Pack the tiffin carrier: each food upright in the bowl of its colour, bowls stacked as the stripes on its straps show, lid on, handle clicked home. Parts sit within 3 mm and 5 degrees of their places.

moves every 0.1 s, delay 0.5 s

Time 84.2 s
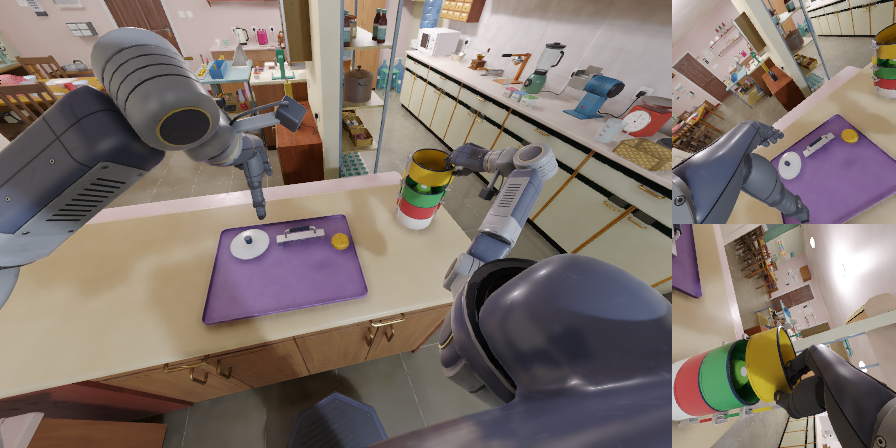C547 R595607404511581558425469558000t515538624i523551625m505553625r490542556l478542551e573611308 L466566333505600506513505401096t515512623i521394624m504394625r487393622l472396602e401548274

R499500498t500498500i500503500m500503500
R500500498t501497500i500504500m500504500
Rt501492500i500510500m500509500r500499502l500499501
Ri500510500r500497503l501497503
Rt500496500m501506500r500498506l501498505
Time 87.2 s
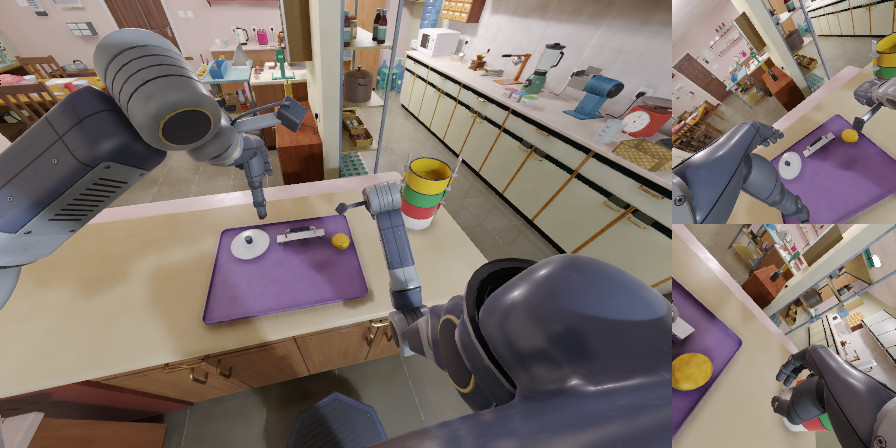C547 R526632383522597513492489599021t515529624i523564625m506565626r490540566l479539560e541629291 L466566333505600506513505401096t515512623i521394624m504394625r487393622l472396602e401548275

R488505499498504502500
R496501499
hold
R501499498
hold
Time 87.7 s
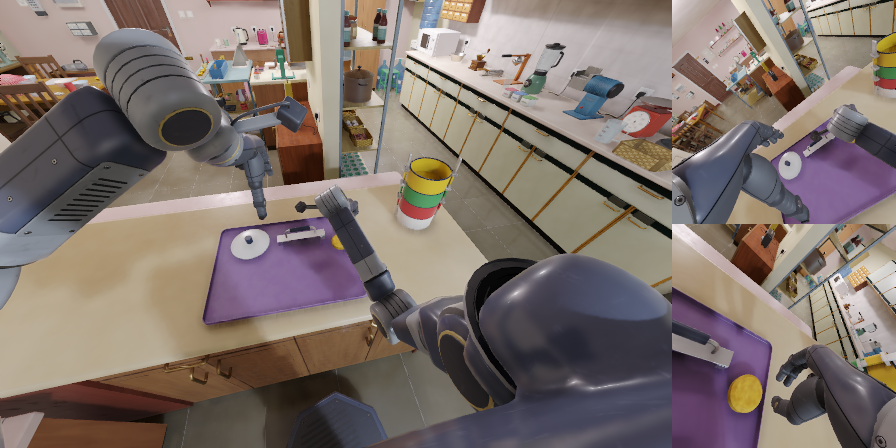C547 R506643381518598497516500599021t515529624i523564625m506565626r490540566l479539560e533626297 L467566333505600506513505401096t515512623i521394624m504394625r487393622l472396602e402548274

Rt500497501i500505502m500498498
Rt500486502i499517503m499487489
Rt500472501i496530501m499479471
Rt500465498i495533497m500483462
Rt500472497i494524496m501493467
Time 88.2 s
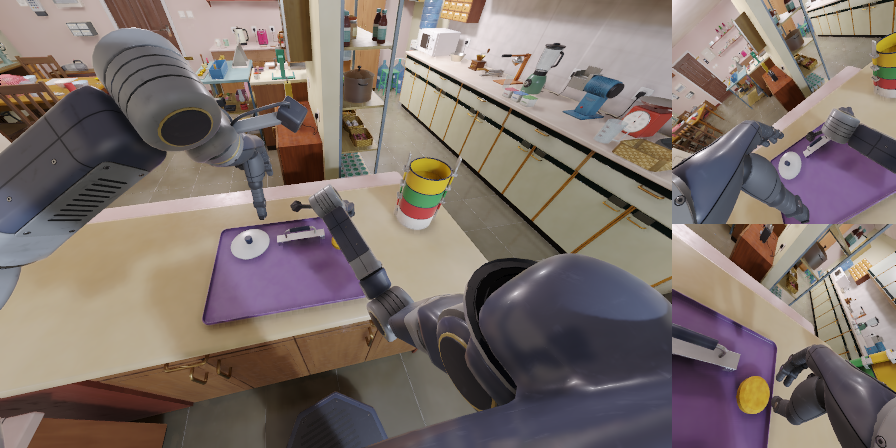C547 R504644381517599497517500599021t515529624i523564625m506565626r490540566l479539560e532626298 L467566333505600506513505401096t515512623i521394624m504394625r487393622l472396602e401548275

Ri495512497m501498481
Rm501498491
Rm500499494
R500500499t500506501i499498500m500501496
R500506499t500511501i500490501
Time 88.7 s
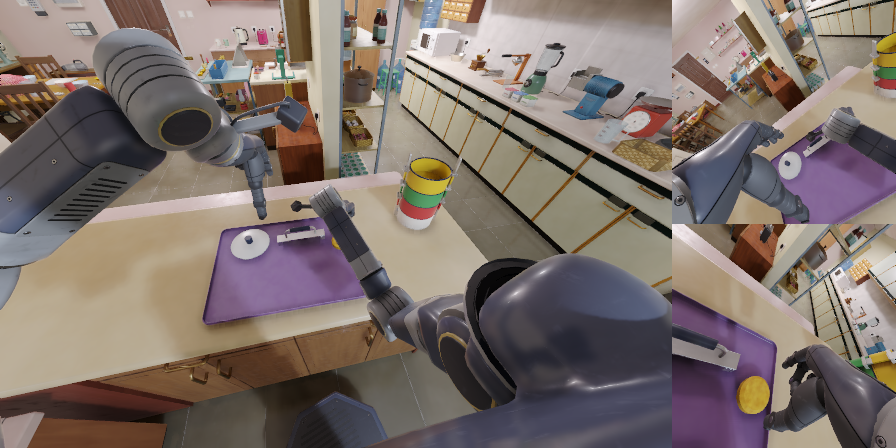C547 R504644381517599497517500599064t515494624i518602625m506544586r490540566l479539560e532626298 L467566333505600506513505401096t515512623i521394624m504394625r487393622l472396602e402548275

R500514499t500507502i500493502m500501499l500500499
R501525499t500502500i500496501l500500499
R501532499t500502500i500496500
R501531499t500507501i500492501m500500498r500500498l500500499
R500526499t500499500i500500499m500499500r500500501l500500501
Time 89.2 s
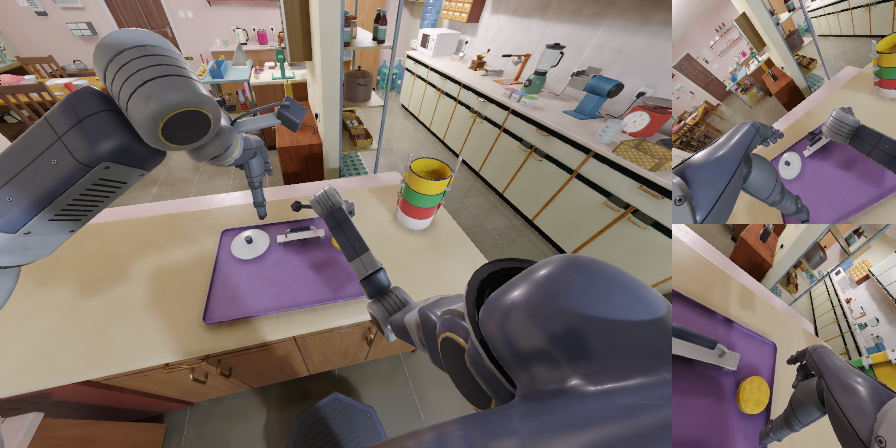C547 R504645381517599497517500599064t515494624i515601625m506543575r490540566l479539560e532626297 L467566333505600506513505401096t515512623i521394624m504394625r487393622l472396602e402548275

R500519499t500502500i500496500r500500501l500500501
R500514499t500500499i500498499m500500501
R500507499i500495500
R500502499t500502499i500495500
Rt500504500i500494500
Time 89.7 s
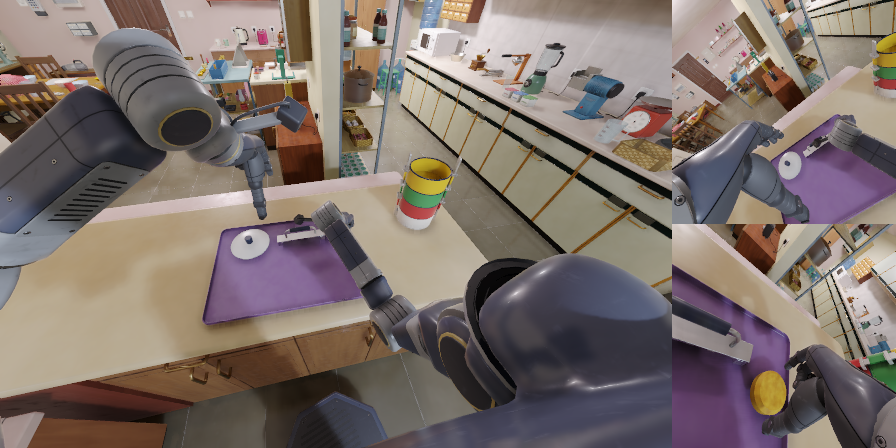C547 R505660381517599497517500599053t515500625i515592626m506544573r490540565l479539559e534628293 L466566333505600506513505401096t515512623i521394624m504394625r487393622l472396602e401548275

Rt500505500i500495500
Rt500505500i500495500
Rt500505500i500495500
Rt500502500i500497500
Rt500506500i500493500m500500497r500500497l500500498
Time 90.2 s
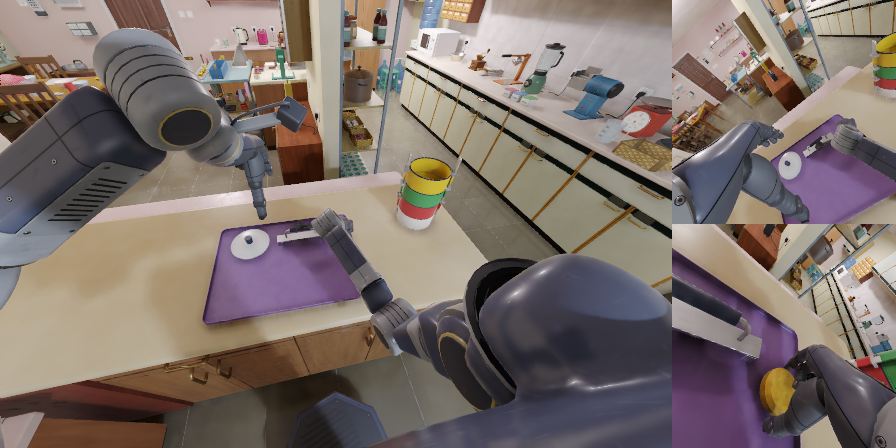C547 R505664381517599497517500599048t515502624i515586625m506544574r490540566l479539560e534629292 L466566333505600506513505401096t515512623i521394624m504394625r487393622l472396602e402548275

Rl501500497
Rt500507500i501493500m500500497r500500497
R501499499t500507500m500500497r500500497l501501497
Rm500500497r500500497
Ri500493499m500500497r500500497l500500498
Rm500500497r500501498l500500498
R500499499
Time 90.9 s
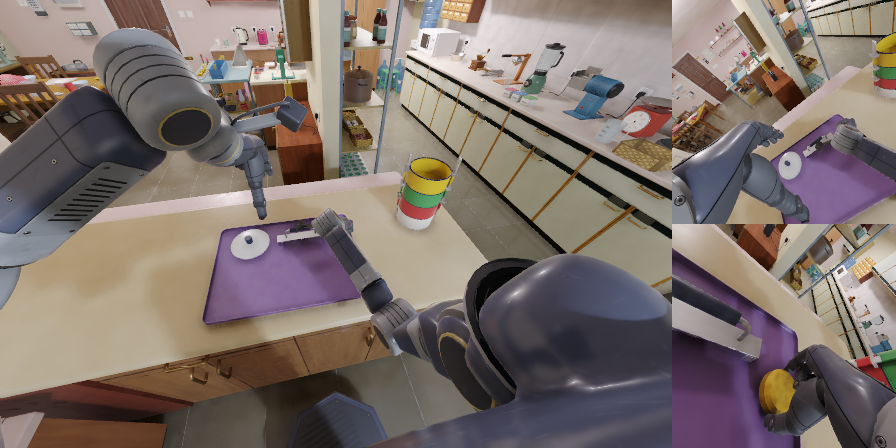C547 R505664381517599497517500599043t515506624i515582626m506544571r490540563l479539557e534629292 L467566333505600506513505401096t515512623i521394624m504394625r487393622l472396602e402548275

hold
R500495499m500501498r499501499l500501499
R500487499e502498507
R500475499
R501463499
R502454500
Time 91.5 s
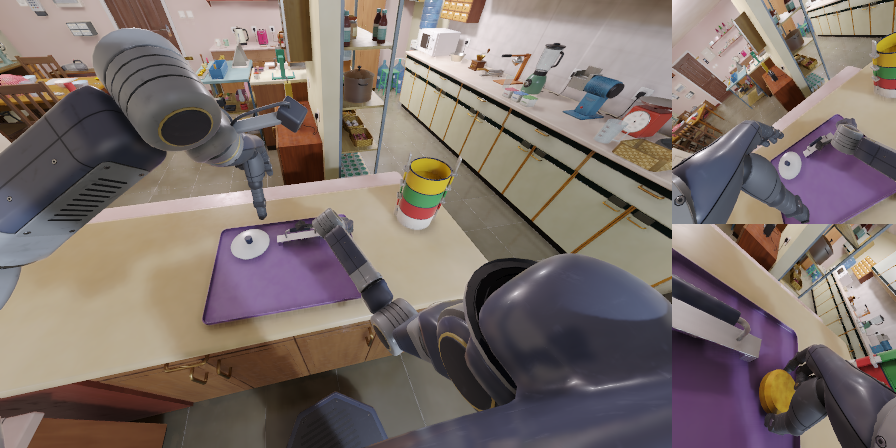C547 R505664381517599497517500599042t515506624i515581625m506544567r491541560l479540554e534629292 L466566333505600506513505401096t515512623i521394624m504394625r487393622l472396602e402548275

R505450501
R509450503
R515452505
R520454507
R525457510
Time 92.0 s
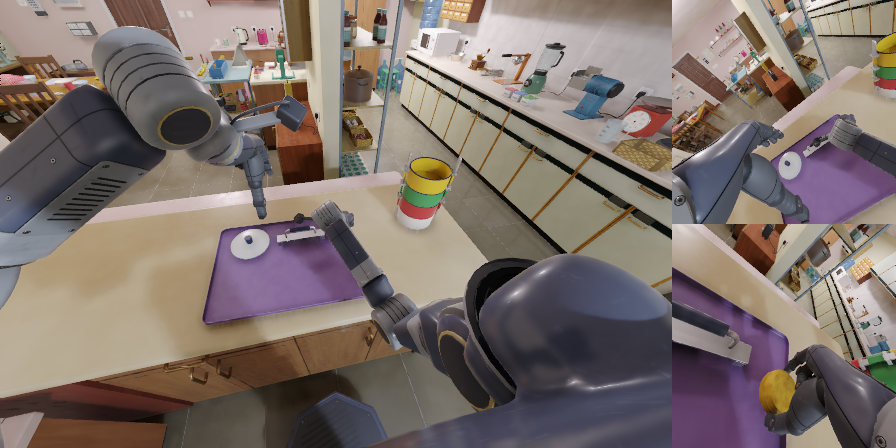C547 R505652382517599497517500599042t515506624i515581625m506545565r490541559l478541553e534626296 L466565333505600506513505401096t515512623i521394624m504394625r487393622l472396602e402548274

R530460512
R533463513
R535466514
R537469515
R538469515
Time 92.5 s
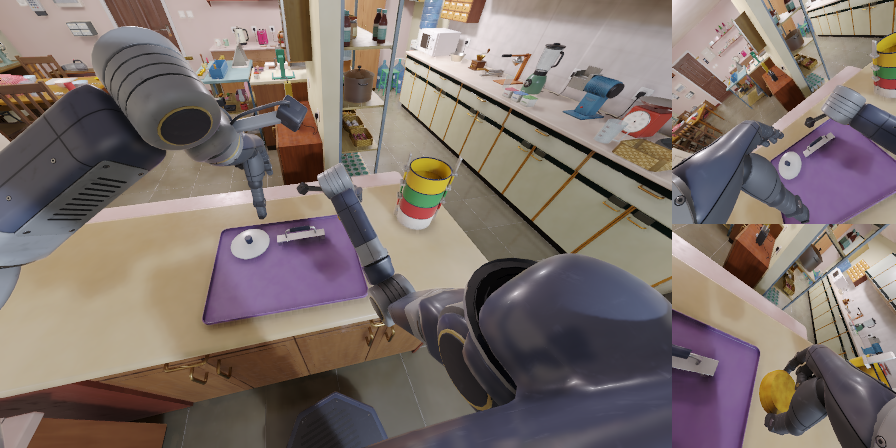C547 R512626385517599497517500599042t515506624i515581625m506545565r490541559l478541553e533619307 L467566333505600506513505401096t515512623i521394624m504394625r487393622l472396602e402548274

R538469515
R537469515
R537469515
R538470515
R539473515
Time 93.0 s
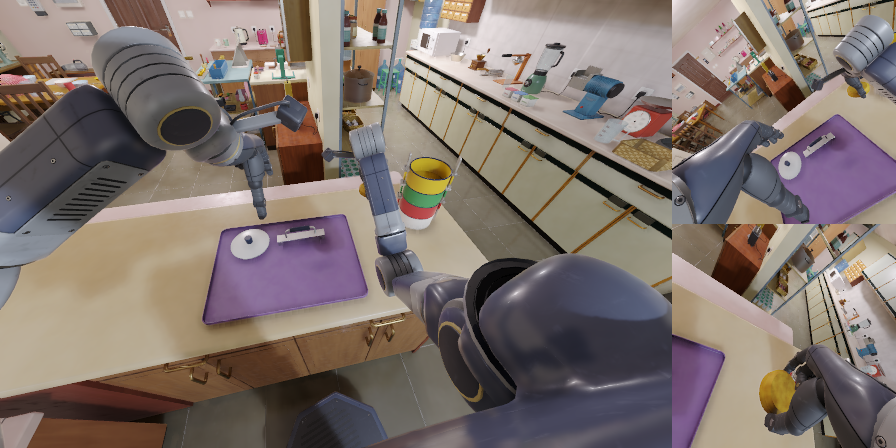C547 R531607393517599497517500599042t515506624i515581625m506545565r490541559l478541553e538610319 L467566333505600506513505401096t515512623i521394624m504394625r487393622l472396602e401548274

R541478516
R543484518e522476509
R545492518
R545499518
R540510516
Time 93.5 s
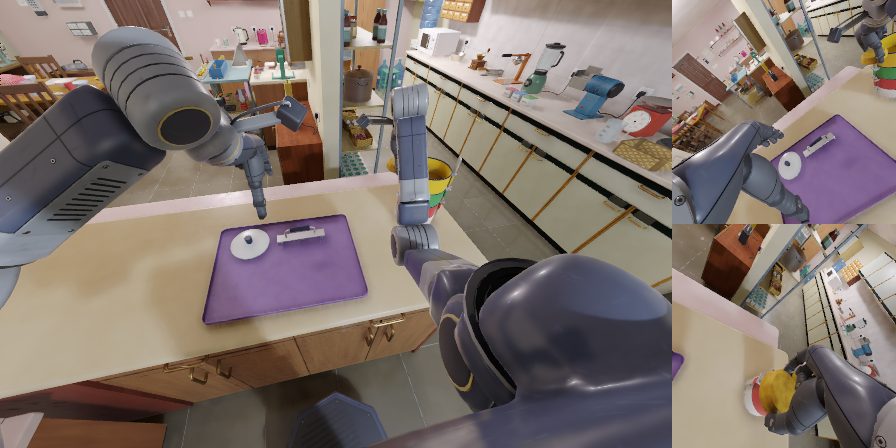C547 R552591402517599496517501599042t515506624i515581625m506545565r490541559l478541553e547596328 L467566333505600506513505401096t515512623i521394624m504394625r487393622l472396602e401548274

R526524510
R513532504
R504528500
R500517499
R498507498
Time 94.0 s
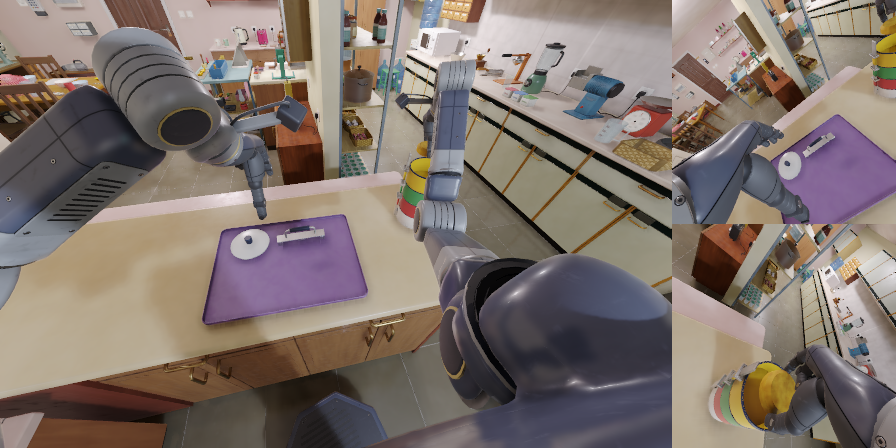C547 R576587413516599496517501599042t515506624i515581625m506545565r490541559l478541553e558585331 L466566333505600506513505401096t515512623i521394624m504394625r487393622l472396602e401548274

hold
hold
hold
hold
hold
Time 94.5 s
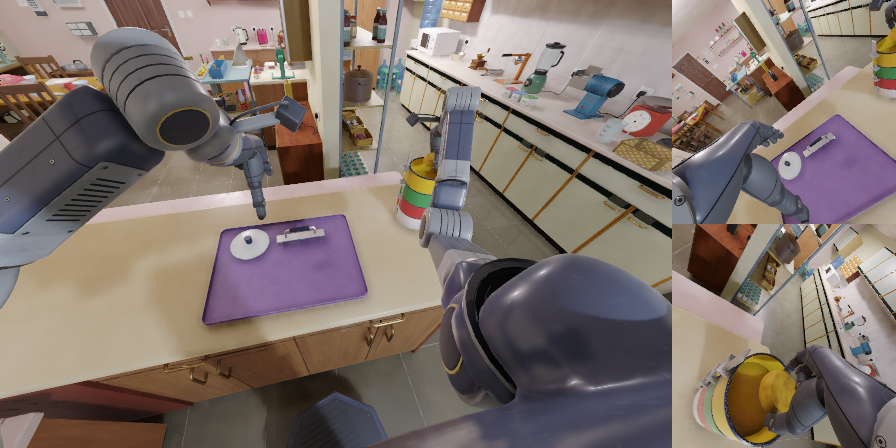C547 R582600415517599497517501599042t515506624i515581625m506545565r490541559l478541553e559592328 L466566333505600506513505401096t515512623i521394624m504394625r487393622l472396602e401548274

hold
R499498497
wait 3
R499506499
R500514500
R500522500
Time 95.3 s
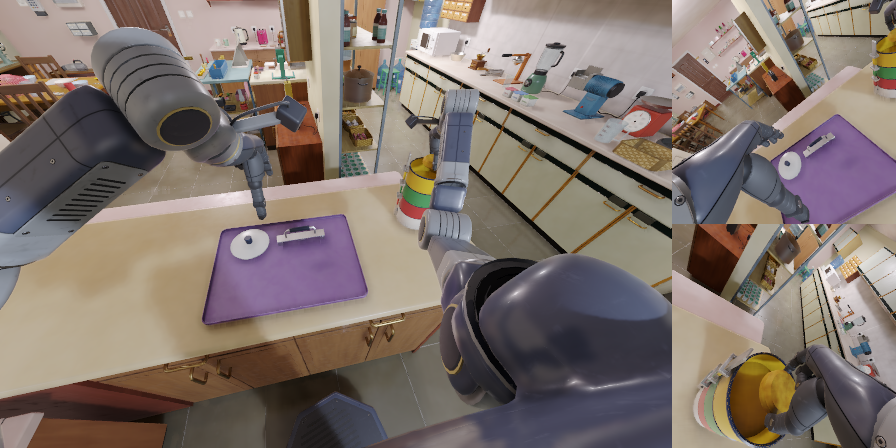C547 R582600415517599497517500599042t515506624i515581625m506545565r490541559l478541553e558592328 L466566333505600506513505401096t515512623i521394624m504394625r487393622l472396602e401548274

R500525500
R500525498
R499521498
R499515498
R499510498t500505500i500496500
R500505498t500502500i500499500
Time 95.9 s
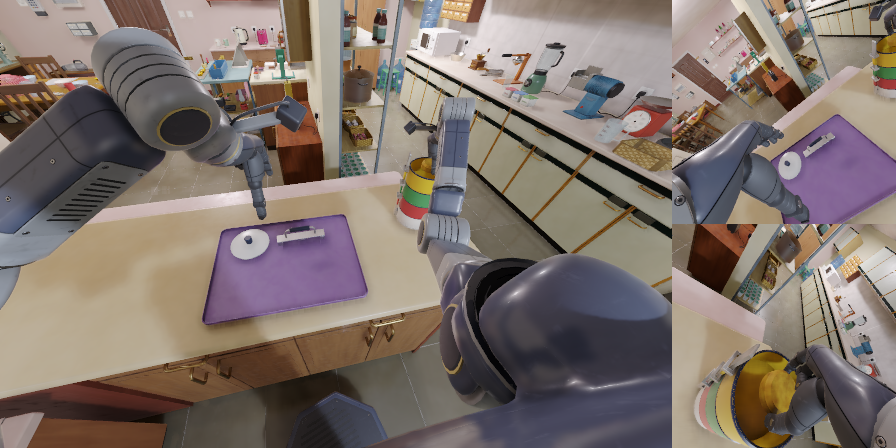C547 R582607416517599497517501599042t515506624i515581625m506545565r490541559l478541553e558596326 L466566333505600506513505401096t515512623i521394624m504394625r487393622l472396602e401548274

Rt500499500i500501500
Rt500498500i500502500
R499499498t500496500i500503500
Rt500495500i500504500
Ri500507500m500499504r500500502l500500502
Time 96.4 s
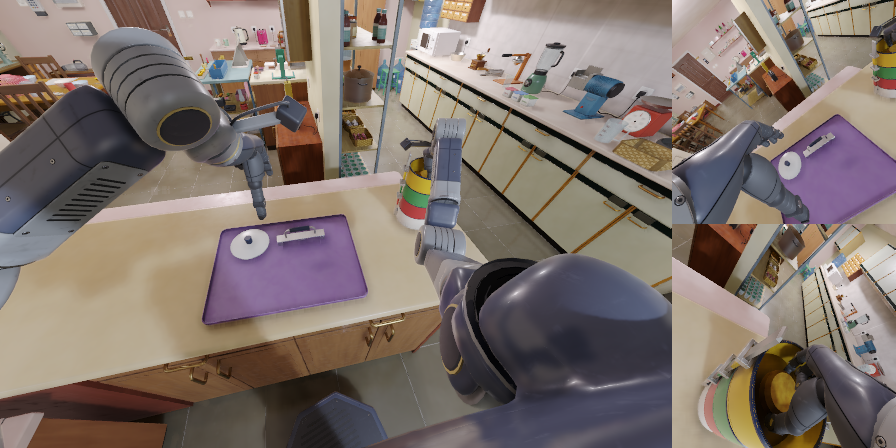C547 R582617416517599497517500599042t515506624i515582625m506545565r490541559l478541553e557600323 L466566333505600506513505401096t515512623i521394624m504394625r487393622l472396602e401548274

Rt500501500i500505500m500500506
R499492498m500500506l501497503
R500482498m500500505r500500502l501498503
R500467498r500500502l501499504
R499456497m500499502r500500502
R497457485m500500501r500500502
